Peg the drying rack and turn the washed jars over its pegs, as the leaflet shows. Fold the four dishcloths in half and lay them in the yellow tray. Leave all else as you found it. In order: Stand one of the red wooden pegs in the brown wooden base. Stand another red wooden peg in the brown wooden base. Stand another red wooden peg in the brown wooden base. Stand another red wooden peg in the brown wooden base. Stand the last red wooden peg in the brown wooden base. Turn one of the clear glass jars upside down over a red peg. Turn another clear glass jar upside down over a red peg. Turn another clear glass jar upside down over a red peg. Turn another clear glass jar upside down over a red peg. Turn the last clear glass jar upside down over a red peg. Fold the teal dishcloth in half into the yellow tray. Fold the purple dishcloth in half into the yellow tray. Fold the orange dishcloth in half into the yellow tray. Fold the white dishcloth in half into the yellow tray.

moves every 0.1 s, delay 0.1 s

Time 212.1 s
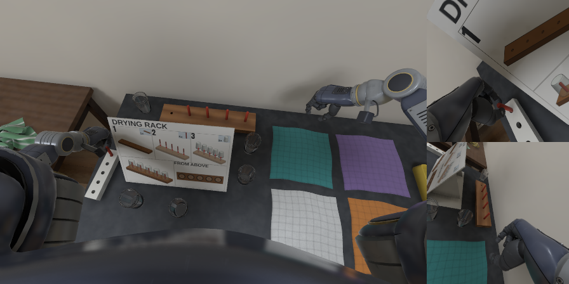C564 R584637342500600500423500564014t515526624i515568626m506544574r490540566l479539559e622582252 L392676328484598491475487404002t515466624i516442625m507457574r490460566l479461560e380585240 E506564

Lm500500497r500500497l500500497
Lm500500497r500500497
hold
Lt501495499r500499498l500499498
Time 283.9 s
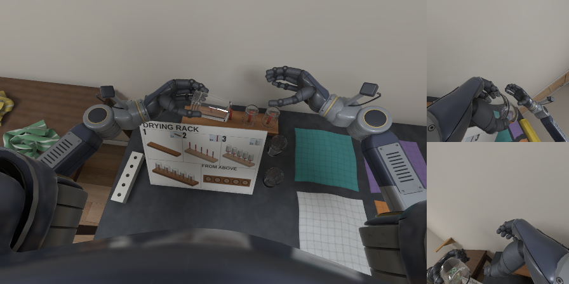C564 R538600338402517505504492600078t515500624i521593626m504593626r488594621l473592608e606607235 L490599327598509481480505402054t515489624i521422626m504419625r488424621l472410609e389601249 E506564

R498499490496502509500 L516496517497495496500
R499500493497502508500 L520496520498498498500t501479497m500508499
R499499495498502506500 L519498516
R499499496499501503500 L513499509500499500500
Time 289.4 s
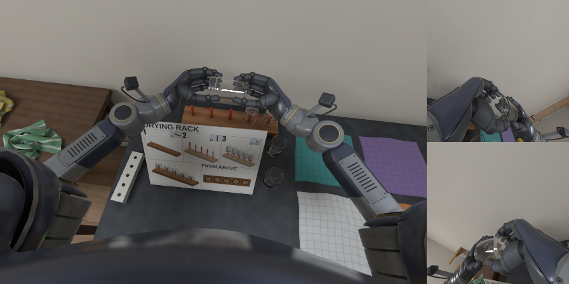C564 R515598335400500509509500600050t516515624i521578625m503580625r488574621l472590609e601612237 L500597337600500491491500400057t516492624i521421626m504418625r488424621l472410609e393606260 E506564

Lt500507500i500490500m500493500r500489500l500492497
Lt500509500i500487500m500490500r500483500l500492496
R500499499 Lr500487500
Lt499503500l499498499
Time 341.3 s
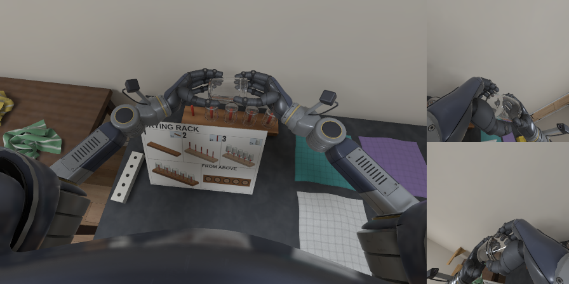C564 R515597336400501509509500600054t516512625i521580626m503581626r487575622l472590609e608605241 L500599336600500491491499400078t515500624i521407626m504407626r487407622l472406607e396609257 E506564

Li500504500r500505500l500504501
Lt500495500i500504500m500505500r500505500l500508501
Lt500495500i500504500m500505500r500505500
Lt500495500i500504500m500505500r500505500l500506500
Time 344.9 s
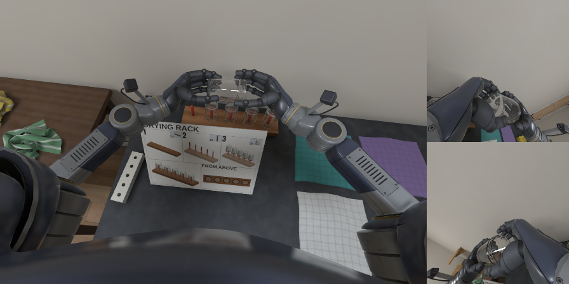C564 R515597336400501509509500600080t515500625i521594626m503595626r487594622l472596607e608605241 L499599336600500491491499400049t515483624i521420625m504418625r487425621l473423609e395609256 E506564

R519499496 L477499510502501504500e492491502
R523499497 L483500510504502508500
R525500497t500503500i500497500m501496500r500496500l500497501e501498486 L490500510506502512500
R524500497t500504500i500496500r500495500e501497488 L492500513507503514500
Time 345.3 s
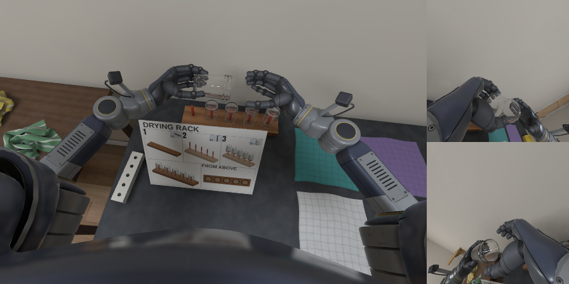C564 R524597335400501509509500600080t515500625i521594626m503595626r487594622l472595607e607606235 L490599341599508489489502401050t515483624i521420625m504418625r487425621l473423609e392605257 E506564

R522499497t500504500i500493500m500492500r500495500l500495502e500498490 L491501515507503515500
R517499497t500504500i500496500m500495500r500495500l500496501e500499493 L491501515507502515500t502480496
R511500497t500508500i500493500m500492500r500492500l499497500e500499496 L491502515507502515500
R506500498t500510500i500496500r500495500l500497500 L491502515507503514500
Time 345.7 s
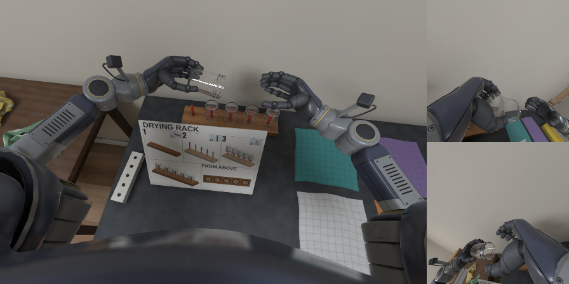C564 R534597334400501509509500600068t515504625i521588626m504587626r487588622l473588610e608605230 L486600347594531487484509402050t515483624i521420625m504418625r487425621l473423609e385593267 E506564

Rt500511500i500493500m500492500r500492500l500494499 L492502515507503514500
Rt500509500i500490500r500495500l500496500 L492502515507502515500
Rt500503500i500496500m500494500r500495500l500496500 L493503514507502515500
Rt500503500i500495500m500496500r500496500l500496500 L493504514507503514500e498475519
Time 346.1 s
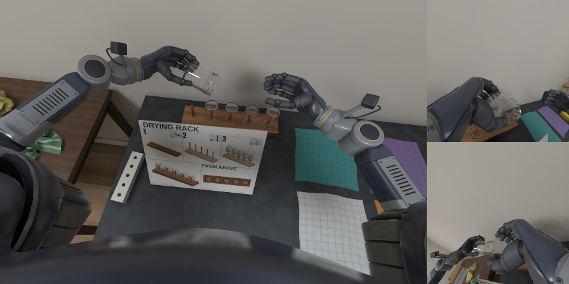C564 R535597334400501509509500600048t515516625i521579626m504579626r487579622l473581609e608605229 L482603354584553488476515404050t515483624i521420625m504418625r487425621l473423609e383583276 E506564

Rt500503499i500497499m500497499 L494504513507503514500e499475518
Rt500502500r500498500 L495504511507502515500
Ri500499500 L496506511507502515500
R500499498 L496508511507503515500
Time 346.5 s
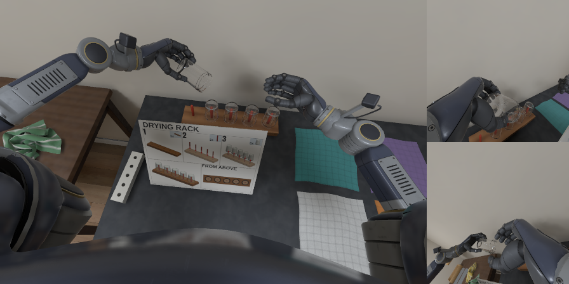C564 R535597334400501509509500600040t515520624i521574625m504575625r487576622l473577609e608604229 L479605360571569490469518407050t515483624i521420625m504418625r487425621l473423609e382571283 E506564

L496509512506504515500
L496512513505504515500
L498515513504505515500
L499517512503505515500e514484522
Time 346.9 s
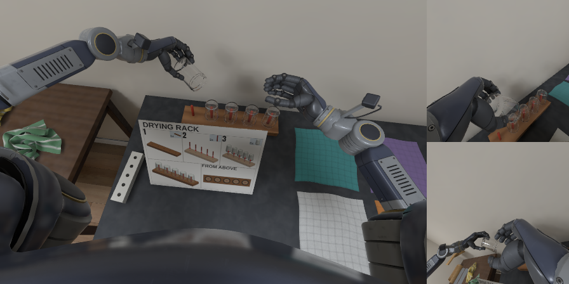C564 R535597334400501509509500600040t515519625i521574625m504574625r487575622l473577609e608604229 L476611367550586494459518411050t515483624i521420625m504418625r487425621l473423609e385563291 E506564

L500519511503505515500t503480496m501507498e516482523
Re502501502 L502521509504505515500e517486522
L503521508504505516500
L503520507504505516500
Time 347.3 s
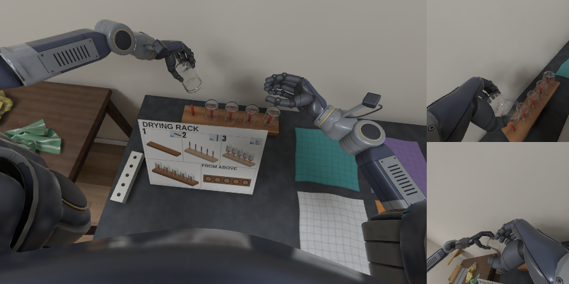C564 R535596334400501509509500600040t515519625i521574625m504574625r487575622l473577609e608604229 L475620372528596495448511415049t517484624i521420625m504418625r487425621l473423609e391556300 E506564

L502520505503505515500
L502522505503504513500t500479496i498512499
L502526504503504511500e519501516
L501532503e515509512
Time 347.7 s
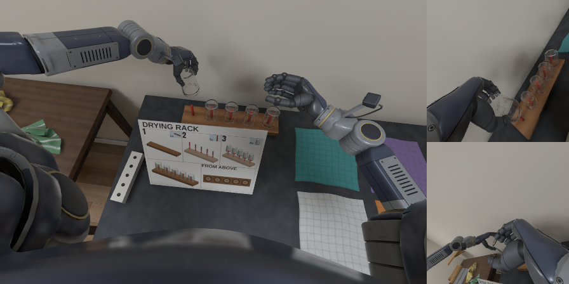C564 R535597333400501509509500600040t515519625i521574625m504574625r487575622l473577609e608604229 L475630376506600499441502420050t517484624i521420625m504418625r487425621l473423609e400552309 E506564

L500535502e510519507
L499529500
L499519499
L500510498
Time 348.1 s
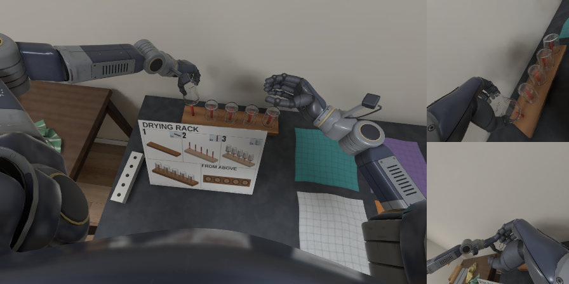C564 R535597333400501509509500600040t515519625i521574625m504574625r487575622l473577609e608604228 L475645377501600499439500421050t517483624i520419626m504418625r487425621l473423609e404559312 E506564

L500502498500500501500t499480496
hold
hold
hold
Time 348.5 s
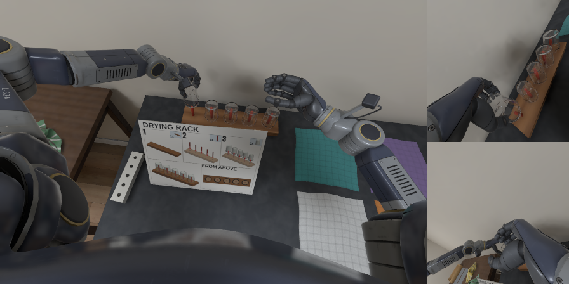C564 R535597333400501509509500600040t515519625i521574625m504574625r487575622l473577609e608604229 L475648377500600500439500421050t516484624i520420626m504418625r487425621l473423609e405561312 E506564

hold
hold
L500498498
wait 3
L499503499
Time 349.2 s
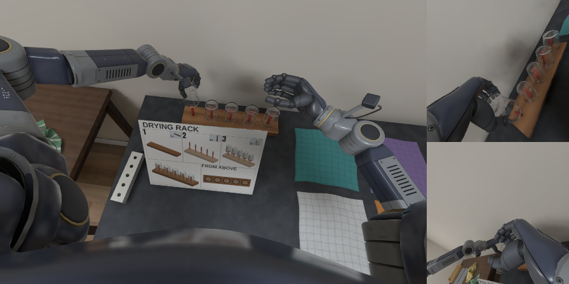C564 R535597333400501509509500600040t515519625i521574625m504574625r487575622l473577609e608604229 L475647377500600499439500421050t515483624i520420626m504418625r487425621l473423609e405561312 E506564

L499507499
L500512498
L500516498
L500519498e506512502
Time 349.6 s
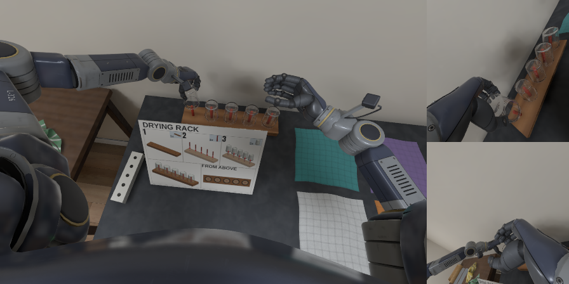C564 R535597333400501509509500600040t515519625i521574625m504574625r487575622l473577609e608604229 L475652377500600499439499421050t515483624i520420626m504418625r487425621l473423609e406563312 E506564

L500521498e507513502
L499521499e506514501
L499521498e506516500
L500519498e506514500
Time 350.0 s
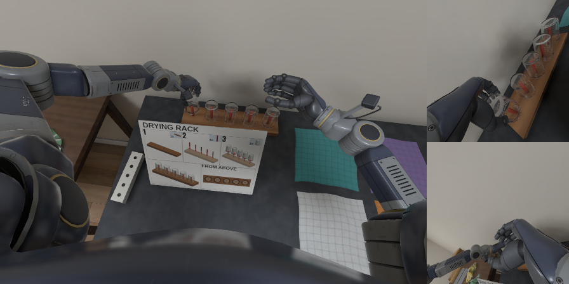C564 R535597333400501509509500600040t515519625i521574625m504574625r487575622l473577609e608604228 L475661377500600499439499421050t515483624i520420626m504418625r487425621l473423609e408569313 E506564

L500517498e506512500
L499513498e504509500
L499509498
L500506499
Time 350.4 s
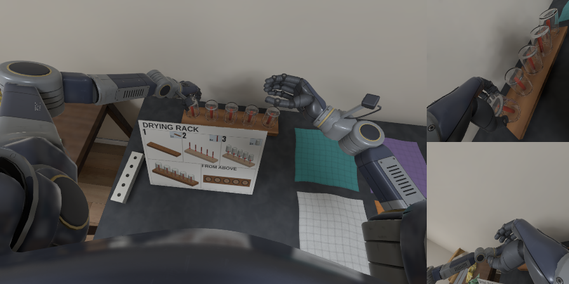C564 R535597333400501509509500600040t515519625i521574625m504574625r487575622l473577609e608604228 L475669377500600499439499421050t515483624i520420626m504418625r487425621l473423609e410574313 E506564

L500504499
L500503499
L500503499
Lt500480496i500512498m500507499
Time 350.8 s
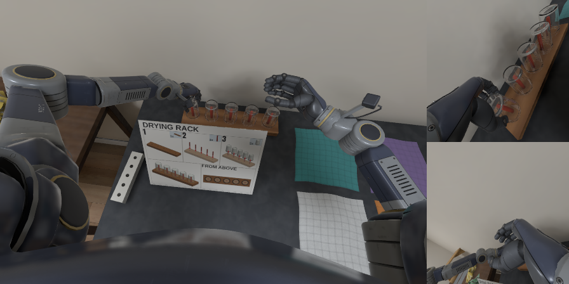C564 R535597333400501509509500600040t515519625i521574625m504574625r487575622l473577609e608604229 L475672377500600499439499421050t515483624i520420626m504418625r487425621l473423609e411576313 E506564

L500500498
L500500498
hold
hold
Lt500490499i500506500m500504500r500501500
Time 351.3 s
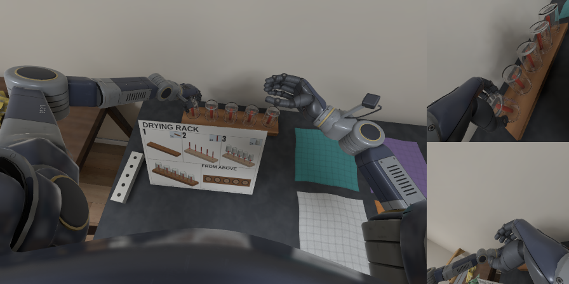C564 R535597333400501509509500600040t515519625i521574625m504574625r487575622l473577609e608604229 L475672377500600500439500421050t515483624i521420625m504418625r487425621l473423609e411577313 E506564

Lt501500500i500500501m500501500r500501500
Lt500501500i500499500m500499500r500498500l500498500
Lt500502500i500498500m500497500r500497500l500497500
Lt499503500i500496500m500496500r500495500l500495500
Lt499510500i500492500m500492500r500488500l500490500
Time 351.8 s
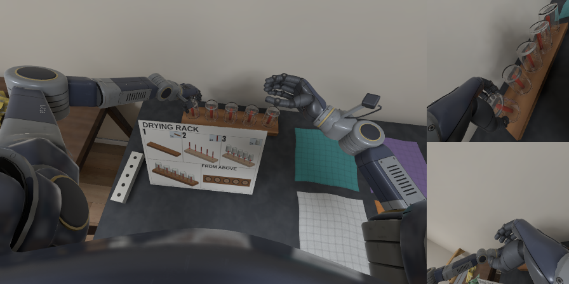C564 R535597333400501509509500600040t515519625i521574625m504574625r487575622l473577609e608604229 L475672377500600500439500421054t516486624i521418626m504416625r487423621l473421609e411577313 E506564

Lt499512500i500492500m500492500r500487500l500487498
Lt500509500m500496500l500491498
Lt500504500
hold
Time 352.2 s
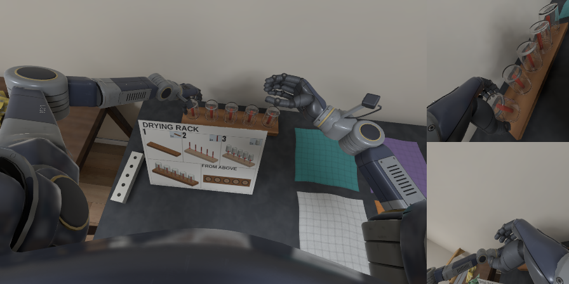C564 R535597333400501509509500600040t515519625i521574625m504574625r487575622l473577609e608604229 L475672377500600500439500421074t515497625i521409626m503408625r487410621l472408608e411577313 E506564

Ll500501500
hold
Ll500499500
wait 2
R497500499501498498500t500498500i500502500m500502501r500502500l500502500 L500494499
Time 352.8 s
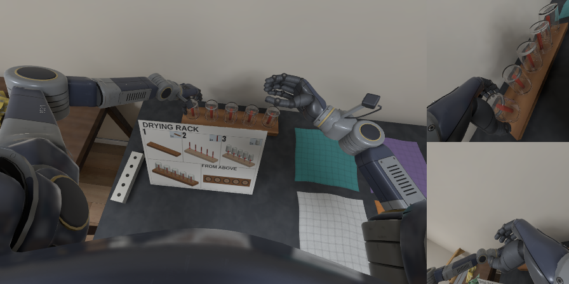C564 R535597333400501509509500600040t515519625i521574625m504574625r487575622l473577609e608604229 L475672377500600500439500421075t515498625i521409626m503408625r487409621l472406607e411577313 E506564

R494500498501495496500 L500488499
R492500497502493494500i500502500r500501500l500501500 L499482499
R490501497503491492500 L499478499e494483501
R488501497504489490500 L500474499
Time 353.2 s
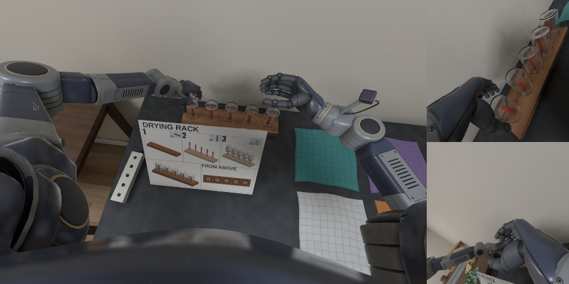C564 R533598333400508501501497600043t515518625i521576625m504576626r487577622l473579609e610602232 L475666377500600500439500421075t515498625i521409626m504408625r487409621l472406608e409574313 E506564

R486501496504488489500 L500471498
R485501496504488489500 L499470498
R485500496504488489500 L498470498e494481499
R485501496504488488500 L496471496e492480497
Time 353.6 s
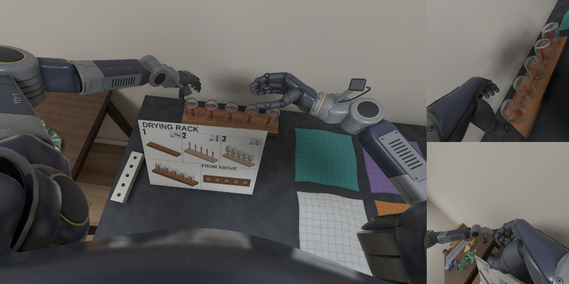C564 R527599331404525484481493598043t515518625i521576625m504576626r487577622l473579609e615597242 L475654377500600500439500421075t515498625i521409626m504408625r487409621l472406608e406566312 E506564

R485501496504488488500 L494472496t500497500i500502500m500504500r500505500l500504501e492483496
R484501496504488489500 L494476496500504499500t500489500i500510500m500512500r500512500l500511502
R484501496504488489500 L493480496500508500500m500512500r500512500l500511501
R483502497504488489500 L492484495500510500500t500490500i500510500m500510500r500505500l500506500
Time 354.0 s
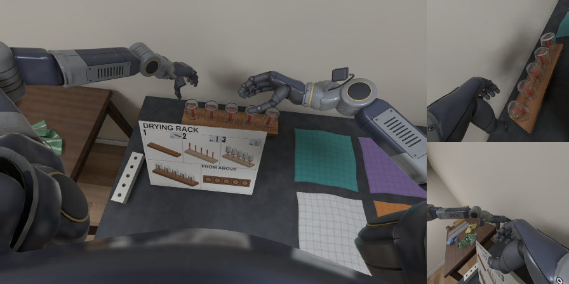C564 R520602329415542468462492592043t515518625i521576625m504576626r487577622l473579609e618589255 L472644375500600500436500424061t515492625i521415626m504416625r487417621l472415609e402559310 E506564

R483501497505487489500 L492484495500510500500t500497500i500503500r500504500l500504500
R482502496504488489500e497478535 L491484495500510500500t500498500i500505500l500503500
R482502496504488489500 L489483495500510500500t500497500
R482501496504488489500 L488483494500510500500t500498500i500502500m500501500e490502490
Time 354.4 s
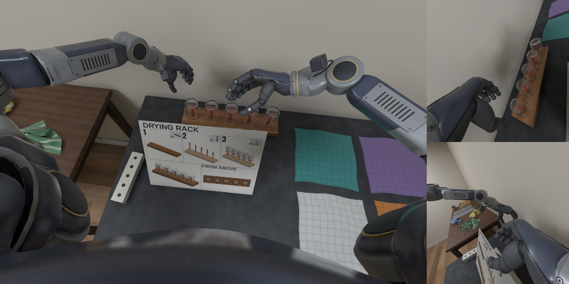C564 R513603327431558457443495582043t515518625i521576625m504576626r487577622l473579609e617579269 L468636374500600500425500434048t515486625i521422626m504423625r487423621l472421609e397560306 E506564

R481502496505488489500 L489483494500510500500t501491499i500505499m501503500e493500493
R481503496506488491500 L489484494500510500500t500498500i500500499m501500500e495502495
R482503496508487493500 L488484494499510500500m500499500
R483503496509487495500 L488483494500510500500i500498500
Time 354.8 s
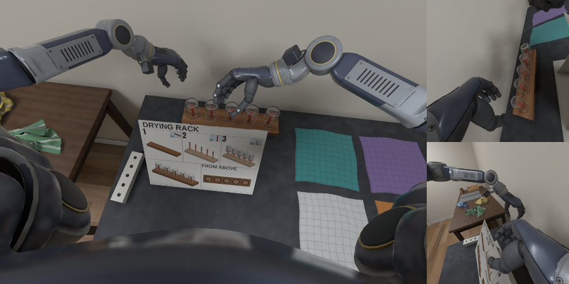C564 R506604326450571451428498570043t515518625i521576625m504576626r487577622l473579609e612571283 L463628372500600500415500447041t515481624i521425625m504424625r487423621l472421609e393560301 E506564

R483503496510487496500 L489483494500509500500
R482503496511487497500e483497519 L489483494500509500500t500501500
R482503495511486498500e483496518 L489484495500510500500
R481503496510487498500 L489485495499509500500
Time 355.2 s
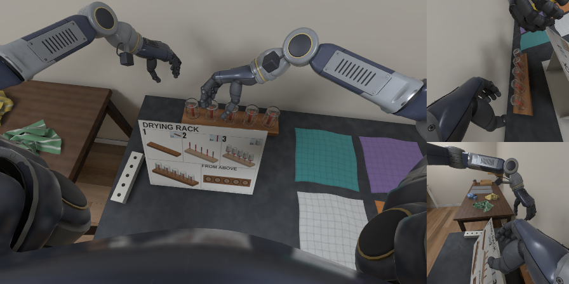C564 R498606324465581454415493552043t515518625i521576625m504576626r487577622l473579609e605569292 L458621369500600500408500460044t515482625i521424625m504423625r487423621l472421609e390560298 E506564

R481504496510487497500 L491487495499508500500
R481504496511487497500 L493489496500506500500
R480504496511487498500 L496492496500504500500
R480504496511487498500 L498496497500502500500
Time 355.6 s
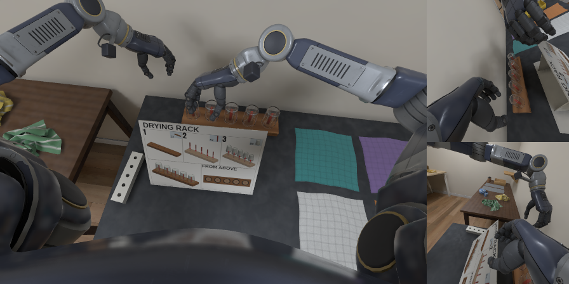C564 R490609323477589461406490532043t515518625i521576625m504576626r487577622l473579609e597568300 L454616368500600500404500471044t515483625i521424625m504423625r487423621l472421609e389560297 E506564

R480504496511487497500
R480504496510487497500e476493515 L501499499
R480504497510487498500e475494514
R480505496511486498500e475497512
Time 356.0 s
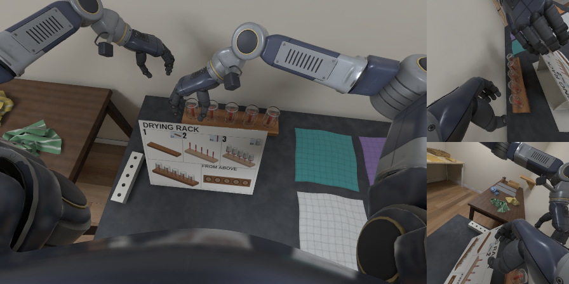C564 R481611323488595472401490510043t515518625i521576625m504576626r487577622l473579609e587566307 L454615368500600500404500472044t515483625i521424625m504423625r487423621l472421609e389559297 E506564

R480505496511486497500e475495511
R481504496511487497500
R481504495510487498500
R482504496509488498500
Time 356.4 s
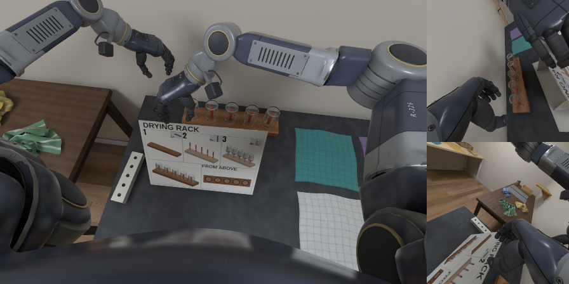C564 R472614322496599487401494488043t515518625i521576625m504576626r487577622l473579609e575564312 L454615368500600500404500472044t515483625i521424625m504423625r487423621l472421609e389559297 E506564

R485504497509490498500
R489503497507492499500
R493502497505494499500
R497500497
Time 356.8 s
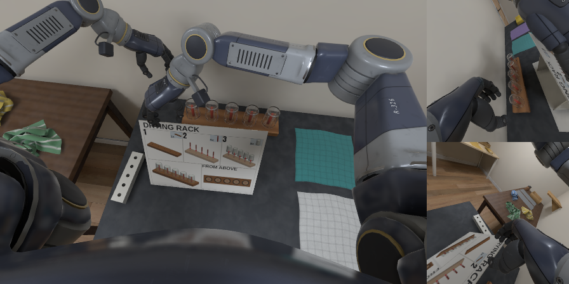C564 R467615322500600497403499474043t515518625i521576625m504576626r487577622l473579609e566563314 L454615368500600500404500472044t515483625i521424625m504423625r487423621l472421609e389559297 E506564

R500499498501499500500
hold
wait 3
L502500498
R502500498
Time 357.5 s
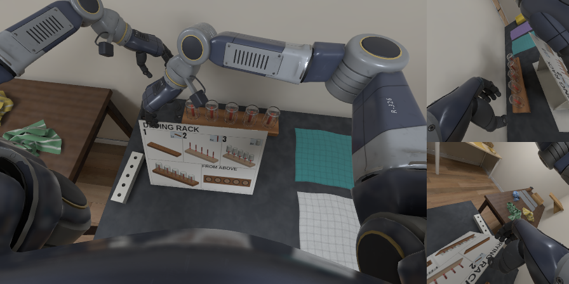C564 R465616322500600500404500471043t515518625i521576625m504576626r487577622l473579609e565563314 L454615368500600500404500472044t515483625i521424625m504423625r487423621l472421609e389559297 E506564

hold
hold
hold
B500498500
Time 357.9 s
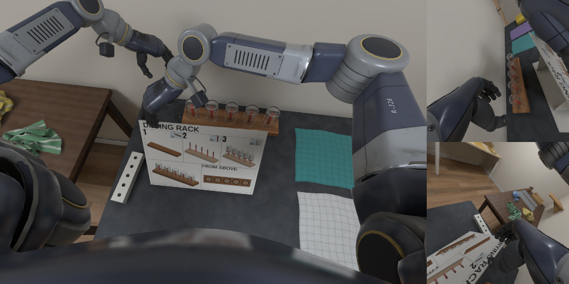C564 R466616321500600500404500471043t515518625i521576625m504576626r487577622l473579609e565563314 L454616367500600500404500472044t515483625i521424625m504423625r487423621l472421609e389559297 E506564

B499492500
B498483500
B497474500
B497465500
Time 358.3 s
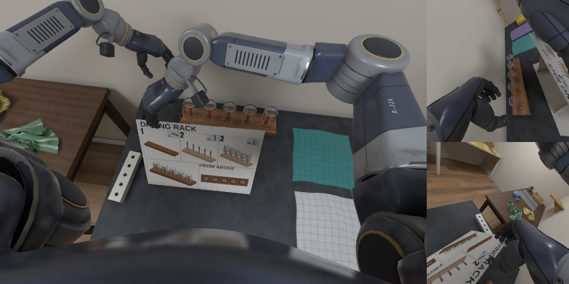C564 R467616321501600500404501471043t515518625i521576625m504576626r487577622l473579609e566563314 L455616367501600500404501472044t515483625i521424625m504423625r487423621l472421609e390559297 E506564

B496457500
R503499499 B495450500
B494445500
B494441500
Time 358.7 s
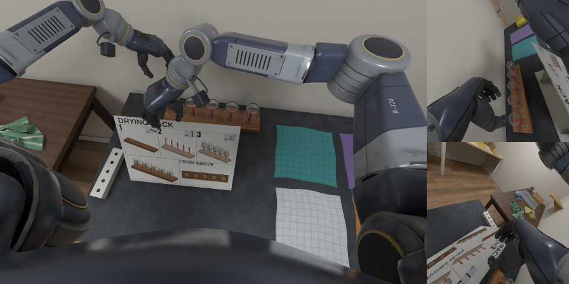C564 R466616321500600500404500471043t515518625i521576625m504576626r487577622l473579609e563563315 L455616367500600500404500472044t515483625i521424625m504423625r487423621l472421609e387559298 E506564

B494437500
B493434500
B493433500
B493433500
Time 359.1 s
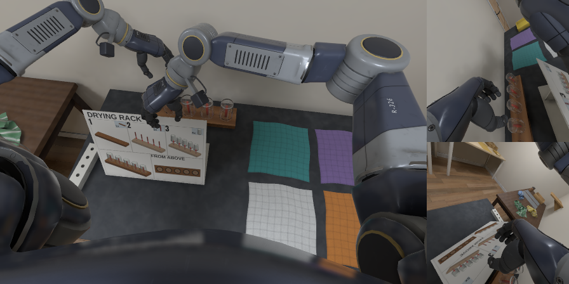C564 R466616321500600500404500471043t515518625i521576625m504576626r487577622l473579609e562563315 L455616367501600500404500472044t515483625i521424625m504423625r487423621l472421609e386559298 E506564

B493434500
B493437500
B494441500
B495446500
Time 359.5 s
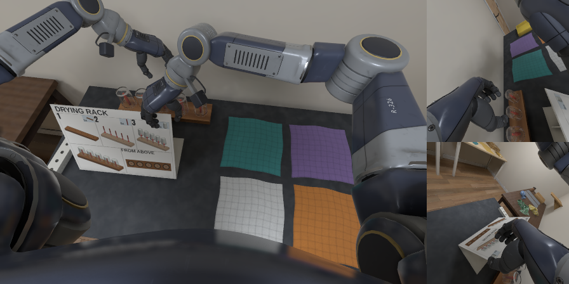C564 R465616322500600500404500471043t515518625i521576625m504576626r487577622l473579609e561563315 L454616368500600500404500472044t515483625i521424625m504423625r487423621l472421609e385559298 E506564

B495451500
B496458500
B497466500
B497474500
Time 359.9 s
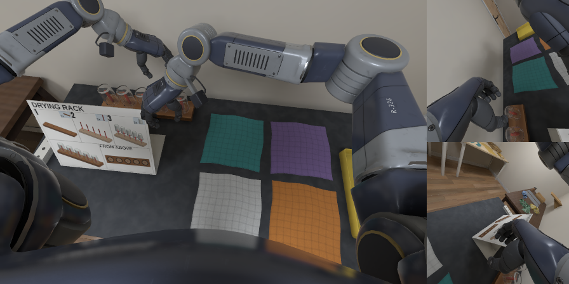C564 R465616322500600500404500471043t515518625i521576625m504576626r487577622l473579609e562563315 L454615368500600500404500472044t515483625i521424625m504423625r487423621l472421609e386560297 E506564

B498483500
B499492500
B501494497
B502487492
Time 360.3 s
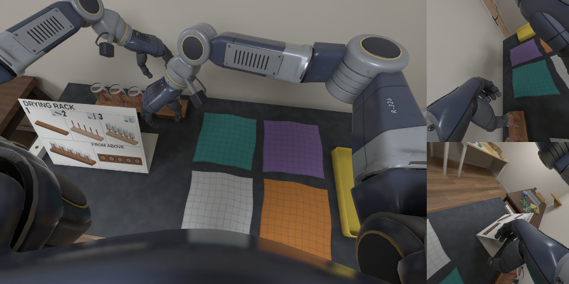C564 R465616322500600500404500471043t515518625i521576625m504576626r487577622l473579609e563563315 L454615368500600500404500472044t515483625i521424625m504423625r487423621l472421609e388559297 E506564

B504474485
B505462479
B506452473
B506445468
